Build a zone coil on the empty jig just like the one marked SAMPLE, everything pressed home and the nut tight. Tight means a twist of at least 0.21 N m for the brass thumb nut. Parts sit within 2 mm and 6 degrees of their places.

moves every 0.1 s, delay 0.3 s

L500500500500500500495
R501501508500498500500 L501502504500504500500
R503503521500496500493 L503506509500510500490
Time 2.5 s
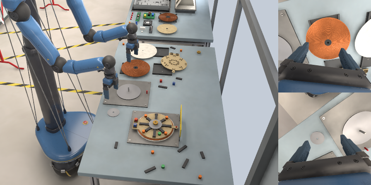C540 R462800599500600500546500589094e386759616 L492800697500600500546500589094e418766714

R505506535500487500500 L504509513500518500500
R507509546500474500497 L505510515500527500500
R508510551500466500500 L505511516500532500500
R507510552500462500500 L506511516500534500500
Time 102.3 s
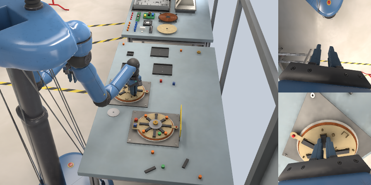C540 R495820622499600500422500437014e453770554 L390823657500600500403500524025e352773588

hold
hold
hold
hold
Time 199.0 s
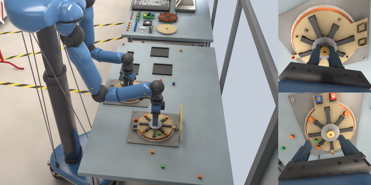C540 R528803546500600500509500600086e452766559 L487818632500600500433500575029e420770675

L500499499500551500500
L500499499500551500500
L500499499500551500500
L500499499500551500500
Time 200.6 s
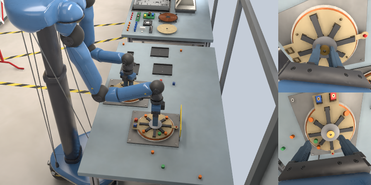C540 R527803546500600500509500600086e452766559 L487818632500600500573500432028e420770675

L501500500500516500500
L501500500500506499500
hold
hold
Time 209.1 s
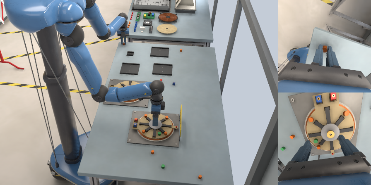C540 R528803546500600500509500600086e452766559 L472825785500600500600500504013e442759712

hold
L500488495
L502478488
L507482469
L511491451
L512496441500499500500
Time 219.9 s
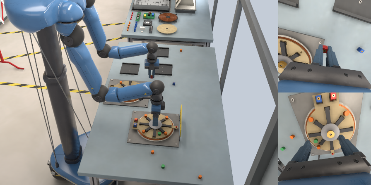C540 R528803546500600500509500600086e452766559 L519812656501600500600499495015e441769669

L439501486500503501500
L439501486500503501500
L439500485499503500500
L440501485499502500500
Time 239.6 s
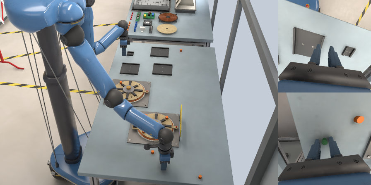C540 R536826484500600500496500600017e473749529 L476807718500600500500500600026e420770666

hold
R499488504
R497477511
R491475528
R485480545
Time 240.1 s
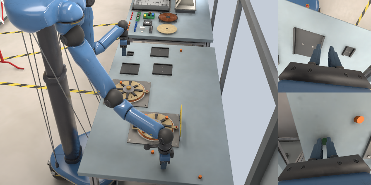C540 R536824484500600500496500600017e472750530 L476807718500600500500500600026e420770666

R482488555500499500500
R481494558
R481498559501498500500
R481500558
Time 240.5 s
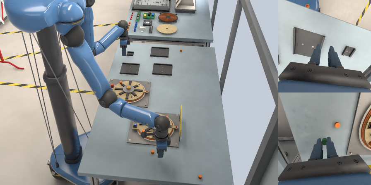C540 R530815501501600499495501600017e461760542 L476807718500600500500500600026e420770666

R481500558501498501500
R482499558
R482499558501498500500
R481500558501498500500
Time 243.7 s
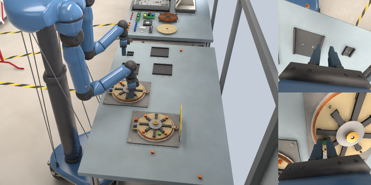C540 R492819614501600500485500599017e429770566 L476807718500600500500500600026e420769666

R499498499
hold
R499497500
hold
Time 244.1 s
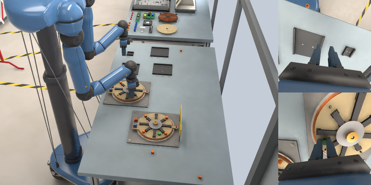C540 R492819614500600500484500599017e429770566 L476807718500600500500500600026e420770666

hold
R499499500
hold
hold
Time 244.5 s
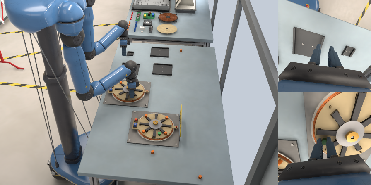C540 R492819614500600500485500599017e429770566 L476807718500600500500500600026e420770666

hold
R500500500500500500500
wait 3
R499500500500500500512
hold
hold
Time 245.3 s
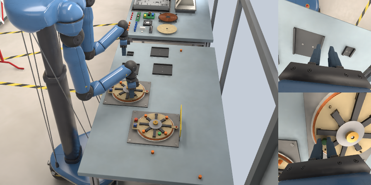C540 R492819614500600500485500599017e429770566 L476807718500600500500500600026e420770666

hold
hold
hold
R500499500
hold
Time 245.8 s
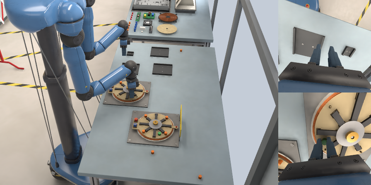C540 R492819614500600500485500599019e429770566 L476807718500600500500500600026e420770666

hold
R500498499
R501488497
R502478491500500500503
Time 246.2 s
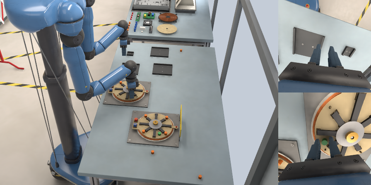C540 R492819614500600500485500599029e429770566 L476807718500600500500500600026e420770666

R507481474
R512491456500501500505
R515497447
R516500445500502500503
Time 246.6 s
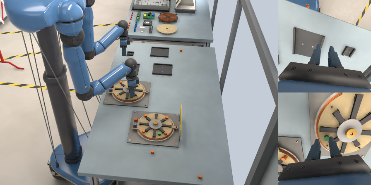C540 R494812606500600500485500599034e428770565 L476807718500600500500500600026e420770666

R515501445
R515500445499502500500
R515500444499502500500
R516501444499502500500
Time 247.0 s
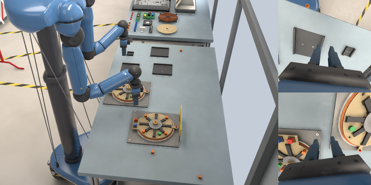C540 R500812586500600501487499599037e425770563 L476807718500600500500500600026e420770666

R516501444499502500500
R516500444499502500500
R515500444499502500500
R516500444498502500500
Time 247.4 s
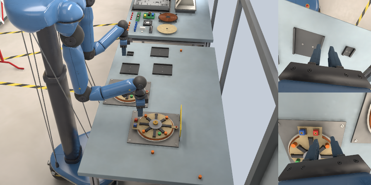C540 R507812561500600501490499599037e429770563 L476807718500600500500500600026e420770666

R516500444498502500500
R516500444499502500500
R516500444
R515501444499502499500
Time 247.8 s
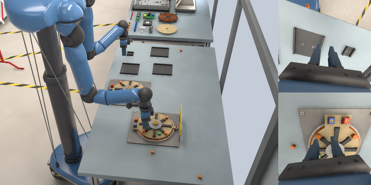C540 R514812537500600501493499600037e439769559 L476807718500600500500500600026e420770666

R514506448
R513512455499501500500
R508518473
R503521491
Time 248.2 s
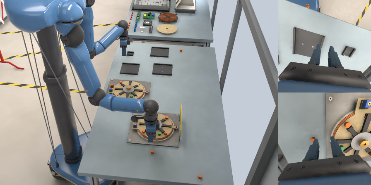C540 R522814511500600501496499600037e451765550 L476807718500600500500500600026e420770666

R500514499
hold
hold
hold
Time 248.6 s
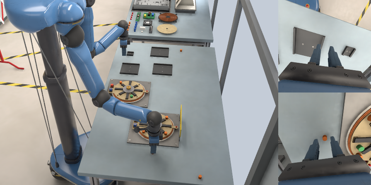C540 R523820506500600500496500600037e454764547 L476807718500600500500500600026e420770666

R501505500
R501510500
R500512500
R500510500
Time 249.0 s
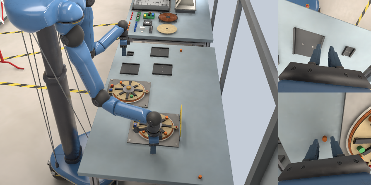C540 R523821507500600500496500600037e454764547 L476807718500600500500500600026e420770666

R500506500
R500501500
hold
R500500500500500500464
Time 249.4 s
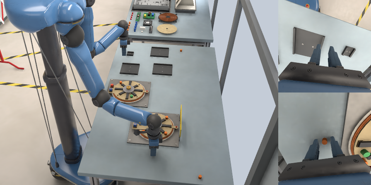C540 R523825507500600500496500600037e454764547 L476807718500600500500500600026e420770666

hold
hold
hold
hold
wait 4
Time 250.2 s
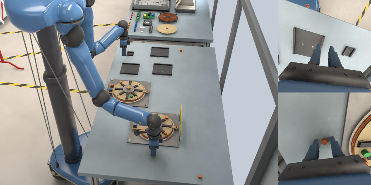C540 R523826507500600500496500600028e454764547 L476807718500600500500500600026e420770666

hold
hold
hold
R498487503
R496474509
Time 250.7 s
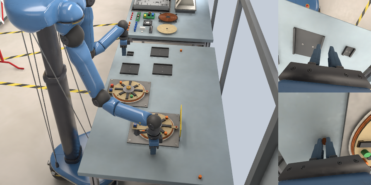C540 R523826507500600500496500600013e454764547 L476807718500600500500500600026e420770666

R489472524
R481476540
R476484550501499500500
R474493554501498500500
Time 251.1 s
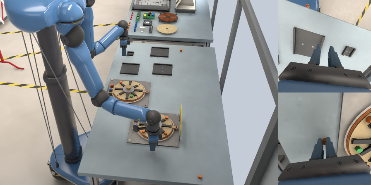C540 R521817511500600500496500600013e451765550 L476807718500600500500500600026e420770666

R474498555501498501500
R474500555501498501500
R474501556501498500500
R474501555501498500500
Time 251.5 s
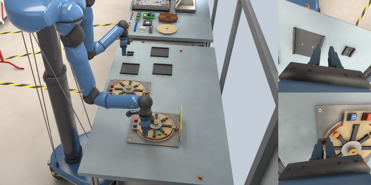C540 R510812534500600500494500600013e436769560 L476807718500600500500500600026e420770666

R474500555501498500500
R474500556501498500500
R474500556501498501500
R474501555501498501500
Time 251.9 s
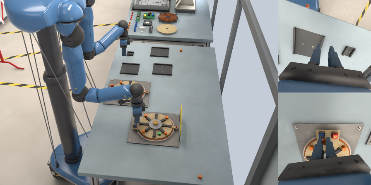C540 R499813558501600500491501600013e420770564 L476807718500600500500500600026e420770666

R474501555501498500500
R474500555501498500500
R474500555501498501500
R474500556501498501500
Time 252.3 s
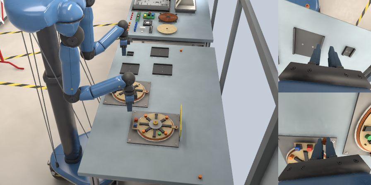C540 R486813585501600499488501599013e412769559 L476807718500600500500500600026e420770666

R475502555
R476504551501499500500
R481506539
R487508526
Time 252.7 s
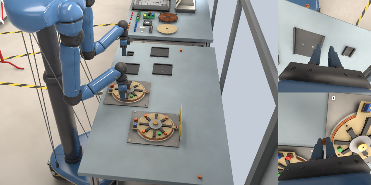C540 R476813606501600499485501599013e416769555 L476807718500600500500500600026e420770666

R494506513501500501500
hold
hold
hold
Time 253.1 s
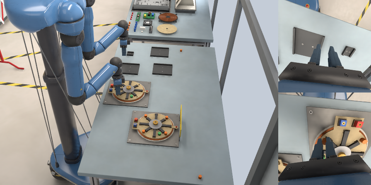C540 R470816618500600499485501599013e420770557 L476807718500600500500500600026e420770666

R499502501
R499504502
R500505501
R500505500
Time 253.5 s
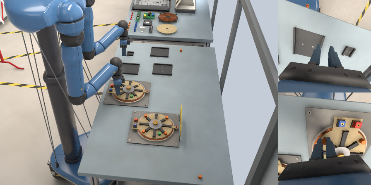C540 R470816618500600500485500599014e420770557 L476807718500600500500500600026e420770666

R500506500
R500507500
R500508500
R500510500
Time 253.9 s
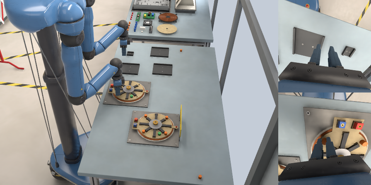C540 R470818618500600500485500599014e420769557 L476807718500600500500500600026e420770666

hold
hold
hold
R500503500
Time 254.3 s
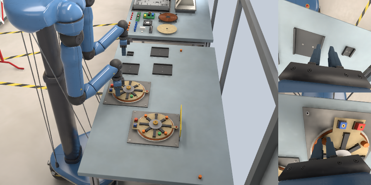C540 R470819618500600500485500599015e420769557 L476807718500600500500500600026e420769666

R500498500
R500497500
hold
hold
R499500500
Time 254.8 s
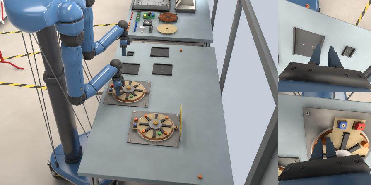C540 R470819618500600500485500599015e420770557 L476807718500600500500500600026e420770666

hold
hold
hold
R499500500500500500512
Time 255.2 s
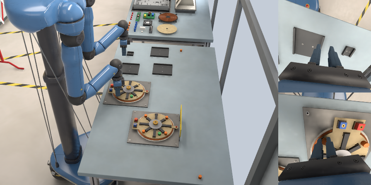C540 R470819618500600500485500599015e420769557 L476807718500600500500500600026e420770666

hold
hold
hold
R500500500
hold
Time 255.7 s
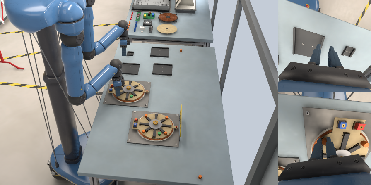C540 R469819618500600500485500599027e420769556 L476807718500600500500500600026e420770666

hold
R502486497 L511496503500500499503
R504473491500501500500 L523492506501501498506
R509472475500506500500 L536489510504501496500
R514478459500512500500 L547486513505501493506
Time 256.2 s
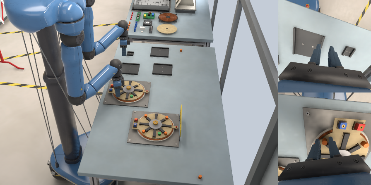C540 R470817618500600500485500599027e420769557 L478806719501600500500500600026e421770667

R517486449500520500500 L551484514503501495500
R518494444500527500500 L551484514501501498500
R518499443499530500500 L551484514500502499500
R517500443499532500500 L551483514
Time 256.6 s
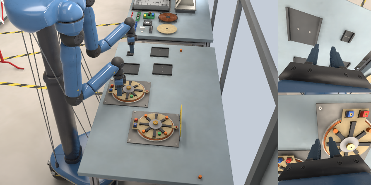C540 R476807599500600501508499600027e414769555 L500799725507600506501494600036e432770676

R513500442499532500500 L550484513500501499500
R509500441499532500500 L550484513500502499503
R504501440499532500500 L550483513
R499501440498532500500 L550483514500502500500
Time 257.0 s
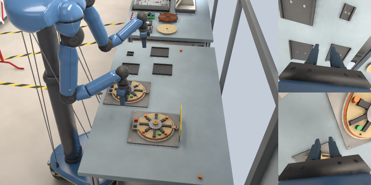C540 R483806578500600501547499588027e407768559 L519793730508600505503494600036e452765688

R494501441498533500500 L550484514
R490501442499532500500 L550484513500502500500
R488501445499529501500 L546486512498501503500
R487501449499527501500 L541489511496501506500
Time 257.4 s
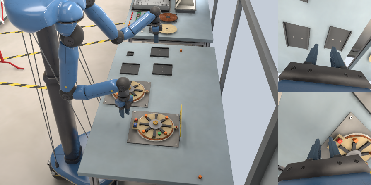C540 R483807552500600501583499555027e407768567 L542786737508600505506495600039e471754697

R487504450499523500500 L532494508497501505500
R487508448498519500500 L523499506499500503500
R489513456498512501500 L513502504
R492517473499506501500 L505500502
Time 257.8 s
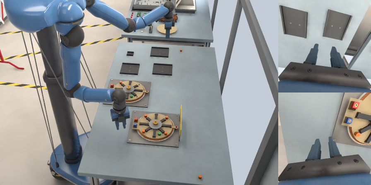C540 R478807529501600502598499518027e414769572 L560782741501600500508500600039e489735704

R496514487
R498506496
hold
hold
